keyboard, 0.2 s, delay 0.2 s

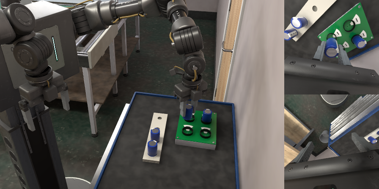R -274 536 661, 0 100 0, 64 0 77, 110. L 165 670 849, -1 100 0, 89 1 46, 34. Base. Camera 799, 0 57 82, 100 1 0

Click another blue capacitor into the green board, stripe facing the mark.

L> d24 s7 q6 x34
